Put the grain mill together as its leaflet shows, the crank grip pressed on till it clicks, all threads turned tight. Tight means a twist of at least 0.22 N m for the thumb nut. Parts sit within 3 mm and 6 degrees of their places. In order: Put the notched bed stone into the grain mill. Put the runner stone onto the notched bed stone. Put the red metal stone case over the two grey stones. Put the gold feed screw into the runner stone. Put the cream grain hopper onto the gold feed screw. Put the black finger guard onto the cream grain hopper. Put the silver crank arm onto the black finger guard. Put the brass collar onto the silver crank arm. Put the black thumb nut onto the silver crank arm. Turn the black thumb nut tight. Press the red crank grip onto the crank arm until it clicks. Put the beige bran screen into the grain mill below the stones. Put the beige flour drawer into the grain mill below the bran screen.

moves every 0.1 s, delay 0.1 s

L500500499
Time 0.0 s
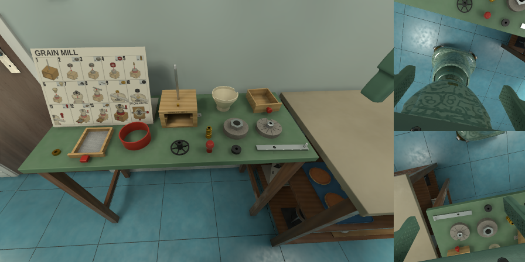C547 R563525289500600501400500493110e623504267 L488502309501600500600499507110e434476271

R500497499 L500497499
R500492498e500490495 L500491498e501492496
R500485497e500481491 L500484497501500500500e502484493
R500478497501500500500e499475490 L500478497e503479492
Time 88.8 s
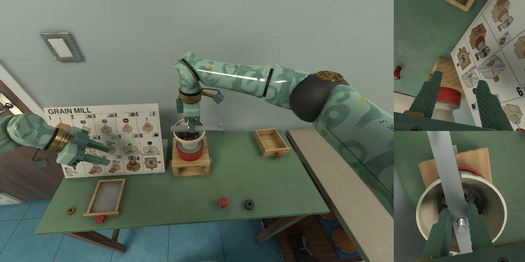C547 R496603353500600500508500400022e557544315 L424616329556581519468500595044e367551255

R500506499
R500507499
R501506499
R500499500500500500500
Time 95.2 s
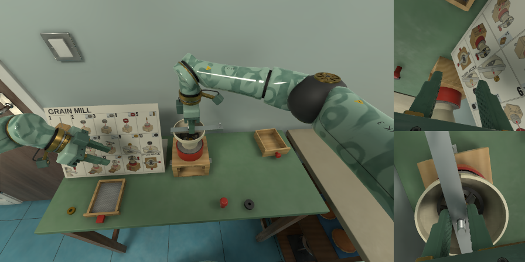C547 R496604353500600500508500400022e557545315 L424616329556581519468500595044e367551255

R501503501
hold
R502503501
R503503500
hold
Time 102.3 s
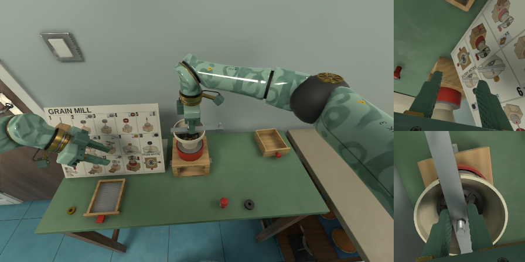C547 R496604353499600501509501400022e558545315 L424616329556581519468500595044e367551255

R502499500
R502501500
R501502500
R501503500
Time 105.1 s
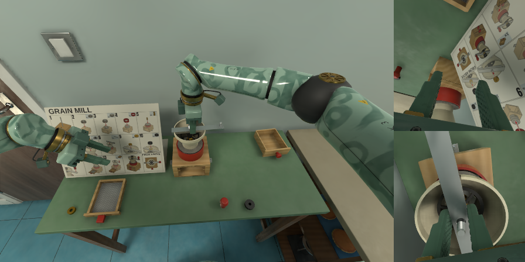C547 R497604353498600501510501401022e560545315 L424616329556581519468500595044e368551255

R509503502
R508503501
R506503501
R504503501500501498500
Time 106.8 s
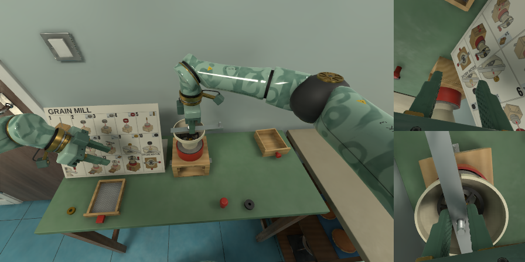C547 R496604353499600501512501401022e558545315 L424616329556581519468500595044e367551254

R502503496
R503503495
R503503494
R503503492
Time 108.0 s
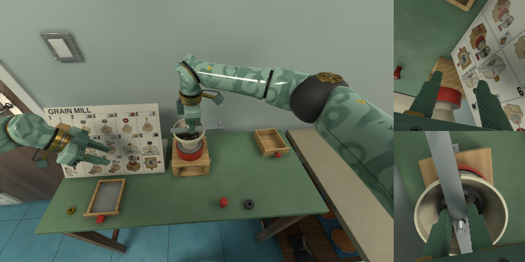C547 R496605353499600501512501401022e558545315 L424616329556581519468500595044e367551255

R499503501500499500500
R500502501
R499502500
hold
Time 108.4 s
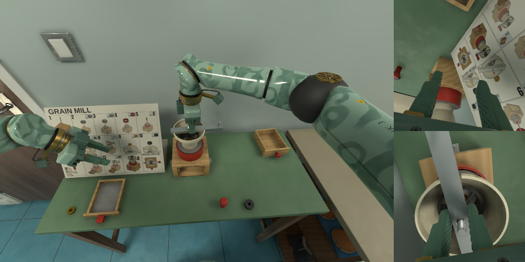C547 R496604354499600501512501401022e558545315 L424616329556581519468500595044e367551255

R498503499
R498503498
R497502498
R496503497
R495502496
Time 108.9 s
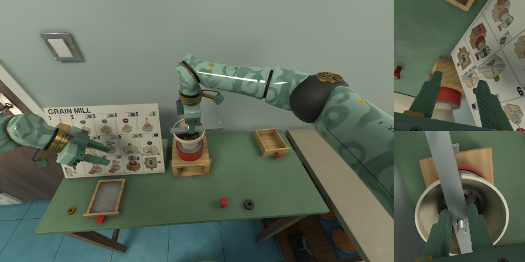C547 R496604353499600501512501401022e558545315 L424616329556581519468500595044e367551255

R494502495
R493503495
hold
R495502496
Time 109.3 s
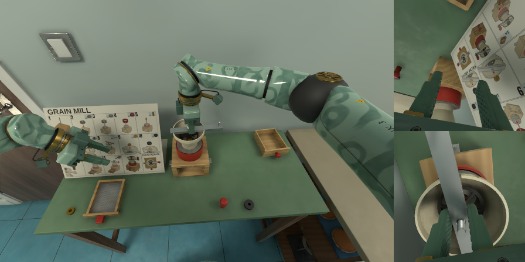C547 R495604353500600501512502401022e557545315 L423616329556581519468500595044e367551254

R497502497
R499502498
R500502499
R501502499
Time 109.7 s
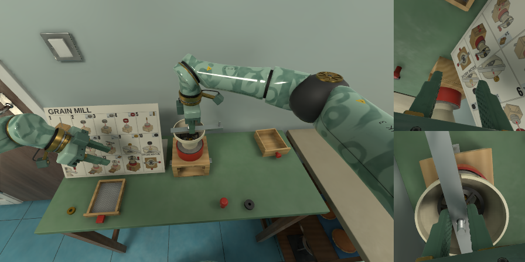C547 R496604353499600501512501401022e558545315 L424616329556581519468500595044e367551255

R502502500
R502503500
hold
hold
R502501500500502500500
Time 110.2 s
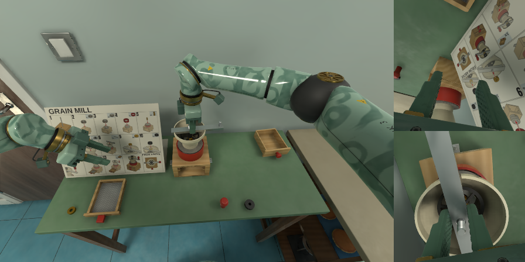C547 R496604353499600501513501401022e558545315 L424616329556581519468500595044e368551255

R502501500500504500500
R502501500500505500500
R502501500500505500500
hold
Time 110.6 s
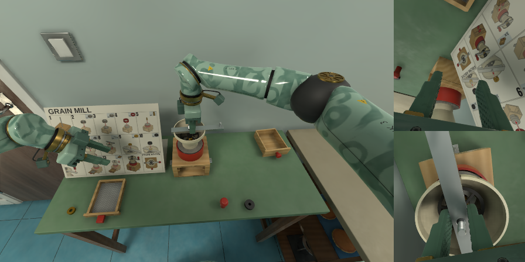C547 R496604353499600501509501400022e559545315 L424616329556581519468500595044e368551255

hold
R502501500500502500500
R502500499500503500500
hold
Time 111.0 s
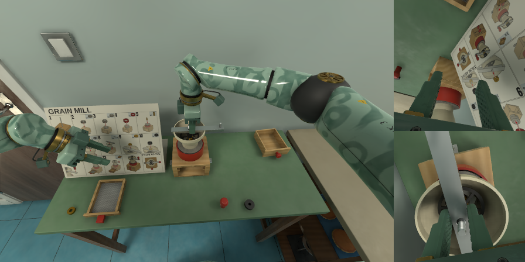C547 R496604353499600501506501400022e559545315 L424616329556581519468500595044e368551255

hold
hold
R501499499500500500500
hold
hold
R501499500
R500499499
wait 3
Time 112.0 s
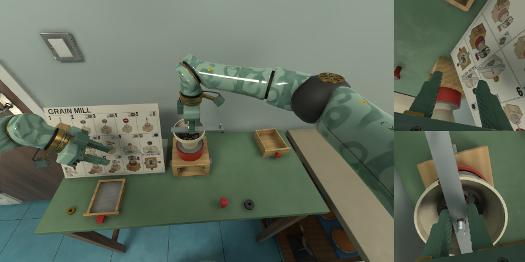C547 R496604353499600501504501400022e559545315 L424616329556581519468500595044e367551254

R500499500500500500524 L492505493499500503506
R501497500 L482512486498500507500
R501486500 L472520479496500512500
R506474499 L466525474495500515500
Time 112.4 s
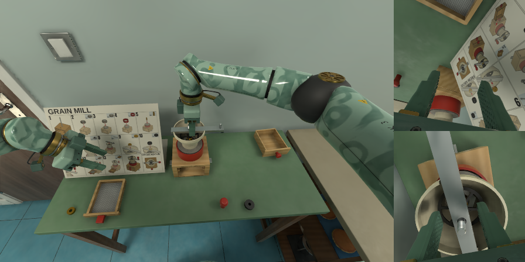C547 R496604353499600501504501400046e559545315 L419619326550585518468500595050e367551253

R525471495 L462528471494500517500
R547476490499501500500 L459529469494500518500
R562485487 L460528470494500518500
R568493485 L460528470494500518500
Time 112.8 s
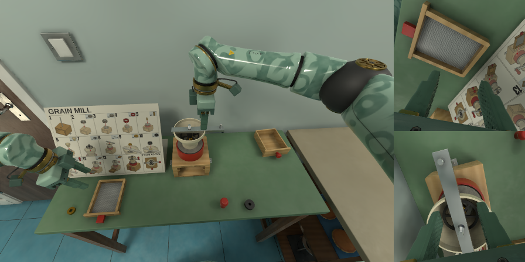C547 R509593350499600501503501400046e570539314 L403631314529595510468500595050e365549247

R568499485 L460527471494500518500
R568504484 L463524473494500516500
R567509484 L472518479496500512500
R568514484 L481512485497500509500
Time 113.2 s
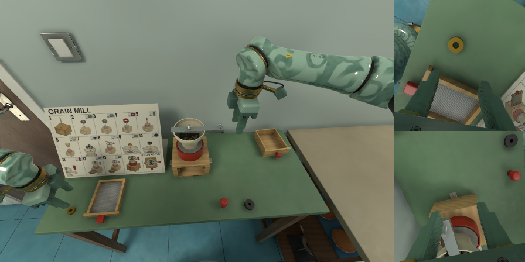C547 R537593344498600501503501400046e596538306 L387642302506600502468500595050e364549243

R566516485498500499500 L491506492
R562516486
R549512489 L499500500500500501500
R533508492
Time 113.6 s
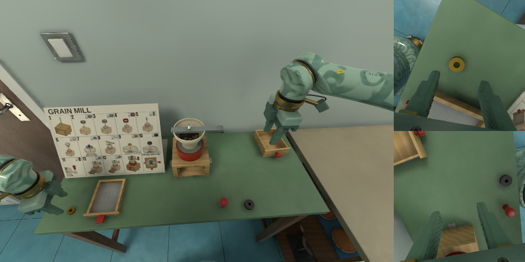C547 R563600338499600500503500400046e616540292 L383644299500600500468500595050e364550242

R517504496
hold
hold
hold
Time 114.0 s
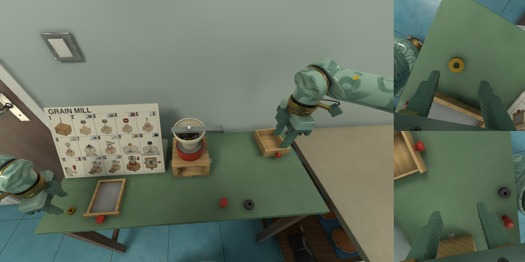C547 R570601337499600499503500400046e621541286 L383644299500600500468500595050e364550242

hold
L500510497
L500521495500501500500
L501529495
L501529498
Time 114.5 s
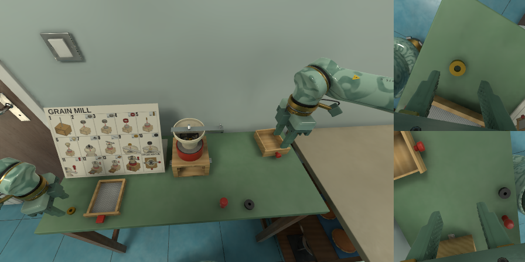C547 R570601337499600499503499400046e621541286 L383648298500600500469500595050e364551243

L500524499
L500517499
L500508499
hold
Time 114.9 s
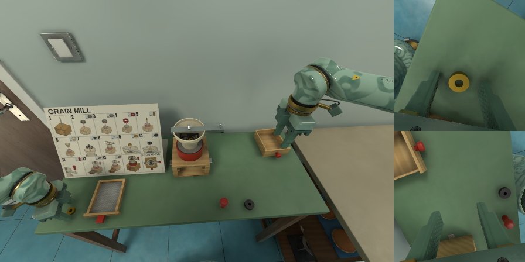C547 R570601337499600499503499400046e621541286 L383659298500600500469500595050e366556247

L500499500
hold
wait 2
L500500500500500500460
L500500500500500500460
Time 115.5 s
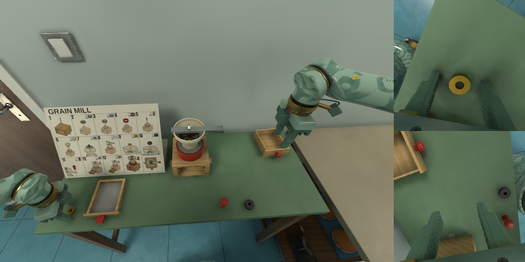C547 R570601337499600499503499400046e621541286 L383659298500600500469500595050e366556247

L500500500500500500460
L500499500500500500490
L500499500500500500490
L500500499500500500490
L501492500
L501478500
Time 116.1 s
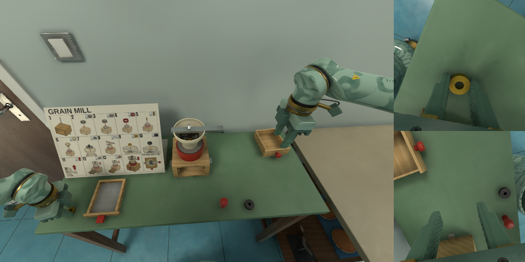C547 R570601337499600499503499400046e621541286 L383659298500600500469500595024e366556247

L510465505
L527458512
L541456520e502490515
L548456524
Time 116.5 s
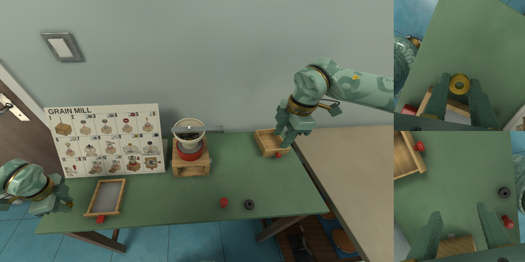C547 R570601337499600499503499400046e621541287 L388647300500600500469500595024e365552245

L550456525
L551457524
L550458523
L549457524
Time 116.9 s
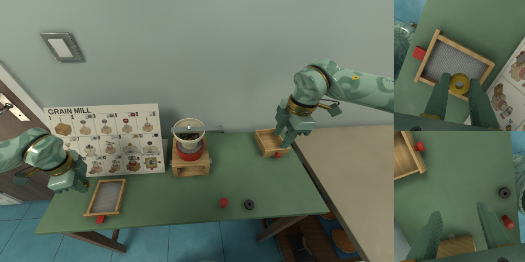C547 R570601337499600499503499400046e621541286 L408629310500600500469500595024e368550256

L550457525
L549458524
L551460524
L553464525
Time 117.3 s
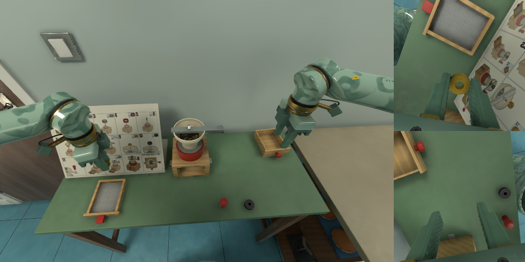C547 R570601337499600499503499400046e621541286 L429611321500600500469500595024e376546273

L556470527
L558477528
L560484529
L561491529
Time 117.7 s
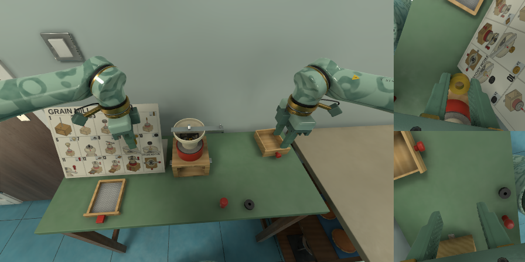C547 R570601337499600499503499400046e621541286 L452598332500600499469501595024e394541291

L560496530
L560499530
L552500525
L539500519
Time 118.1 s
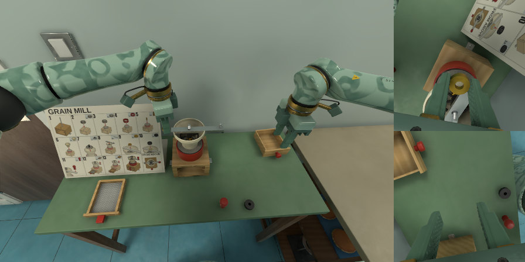C547 R570601337499600499503499400046e621541286 L477596345500600499468501595024e419539303

L522500512
L508500505
hold
L499500500
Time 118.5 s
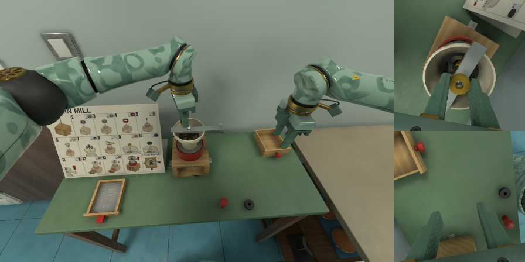C547 R570601337499600499503499400046e621541286 L489596350500600500469501595024e432539306

hold
L504503502
L510508506
L512509506
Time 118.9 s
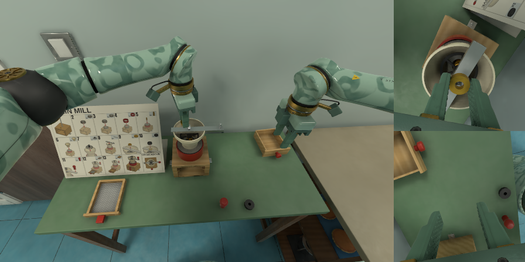C547 R570601337499600499503499400046e621541286 L489596351500600500469500595024e433539306

L507505503501500501500
hold
L499499500
hold
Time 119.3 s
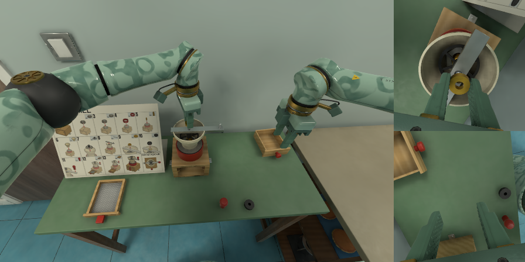C547 R570601337499600499503499400046e621541286 L492599352499600500469500595024e437540306

hold
L501501499
L501502499499500499500
L500504499
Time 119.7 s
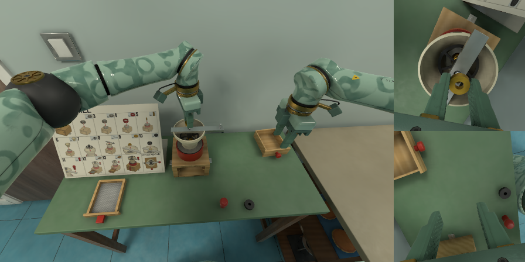C547 R570601337499600499503499400046e621541286 L492599352499600500469500595024e437540306

L500504499
L500505499
L500505499
L500505500
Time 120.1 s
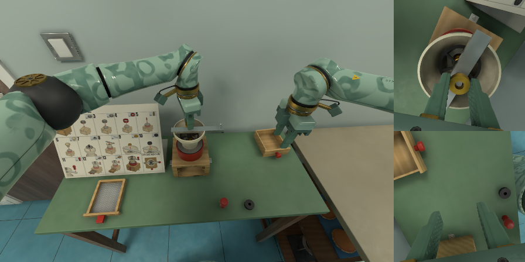C547 R570601337499600499503499400046e621541286 L493601352500600499469501595024e437542306

L500505500
L500505499
L500505499
L500505500
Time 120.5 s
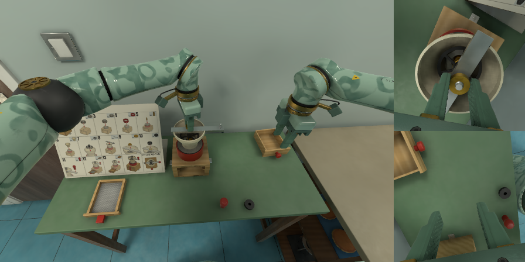C547 R570601337499600499503499400046e621541286 L493603352500600499469501595024e438543306

L500505500
L500504500
hold
L500500500
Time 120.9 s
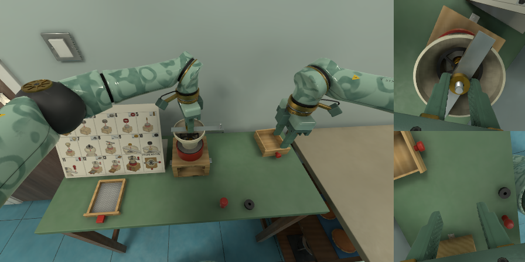C547 R570601337499600499503500400046e621541287 L493605353500600500469500595024e438544306

hold
hold
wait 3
L500500500500500500520
hold
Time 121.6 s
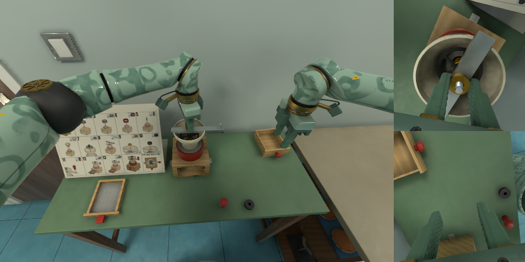C547 R570601337499600499503499400046e621541286 L493605352500600499469501595024e438544306

hold
hold
hold
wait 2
L504500499500504500500
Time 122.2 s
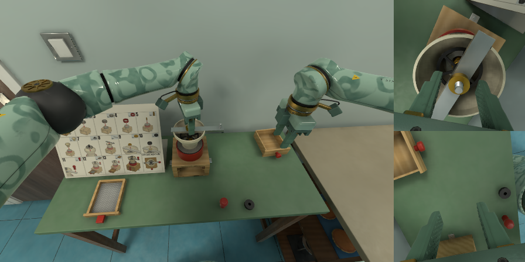C547 R570601337499600499503499400046e621541286 L493605352500600499469501595044e438544306

L509500500501509500500
L512499500501513500500
L512500500501514500500
L510503500500512500500
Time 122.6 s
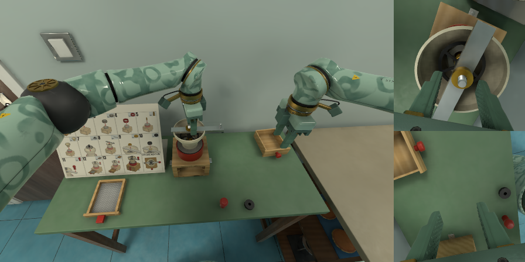C547 R570601337499600499503499400046e621541286 L496605352500600500479500598044e441544306

L508506500500509500500
L505505500500505500500
hold
hold
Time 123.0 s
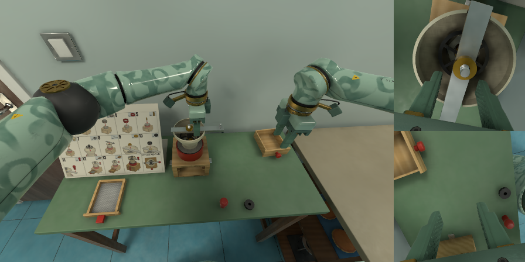C547 R570601337499600499503499400046e621541286 L499607353500600500493500600044e445544306

hold
L500499499500500500472
hold
L500500499
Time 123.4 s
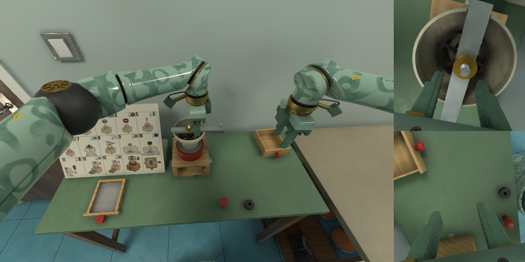C547 R570601337499600499503499400046e621541286 L499607353500600500493500600027e445544306

hold
hold
L500500499500501500494
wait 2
R496508492500494500514 L500500500500500500523
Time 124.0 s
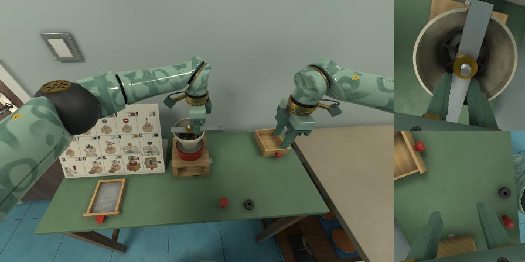C547 R570601337499600499503499400046e621541286 L499607353500600500494500600021e445544306

R491517484500486500500
R486528476500478500500
R483534471500474500500 L499497499
R481538468500471501500 L499486499
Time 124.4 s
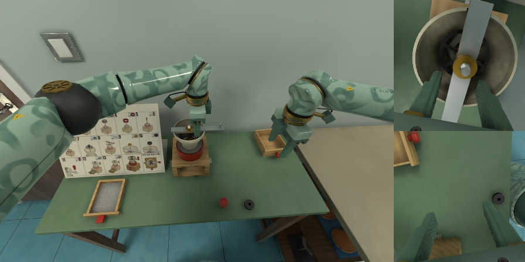C547 R566608332500600499521499402060e621543286 L499607353500600500494500600044e445544306

R480539466500470501500 L496474498
R481539466501470501500 L480473493
R481538466501470501500 L460481488
R480537467500470501500 L444492483
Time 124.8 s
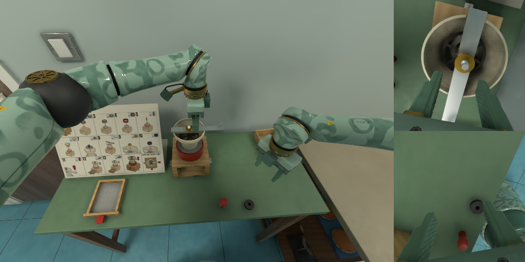C547 R558625319500600500560500420060e620550286 L496599352500600500494500600044e440539306

R481535469500472500500e488515509 L438500481
R485529475501478500500 L436505480
R491520483501485501500 L436506480e440505478
R496509491500492501500 L436506479
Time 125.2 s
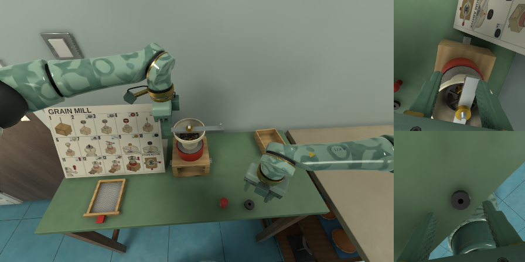C547 R551640307500600500586500449060e616557289 L473598344500600501494499600044e414538302

R498502496 L435506479
L436505480
R500500500 L437505480
R501500500 L438505480
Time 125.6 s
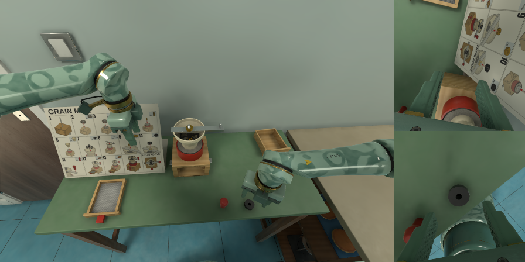C547 R550642304500600500590500456060e615558290 L446600336501600501494499600044e391539289

L442505482
L454504486
L468503489
L483502494
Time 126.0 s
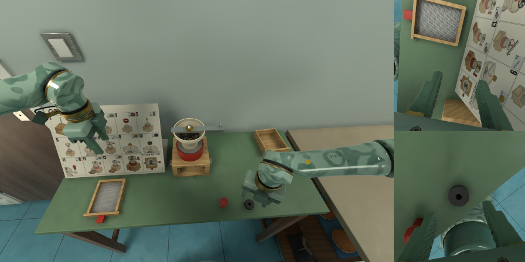C547 R550642304500600500590500455060e615558290 L423602329501600501494499600044e377539274

hold
hold
hold
R500510501
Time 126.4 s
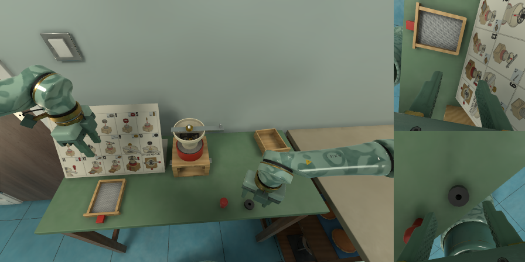C547 R550642304500600500589500455060e615558289 L419602328500600500494500600044e375539271

R501521502
R501528502
R500529501
R500524500
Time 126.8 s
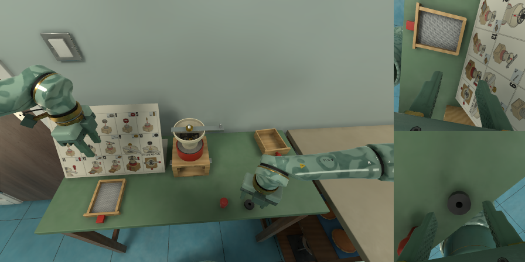C547 R550650305500600500589500455060e613562290 L419602328500600500494500600044e375539271

R500516499
R501508499
R500502500
hold
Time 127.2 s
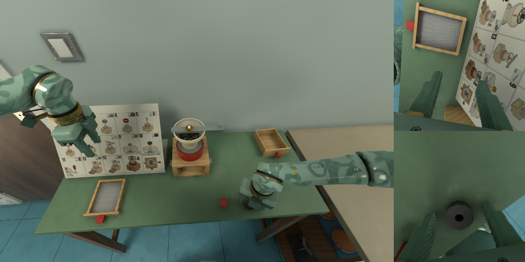C547 R550657305500600500590500455060e612567289 L419602328500600500494500600044e375539271

hold
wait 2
R500500499500500499460
R500500499500500499460
R500500500500500500461
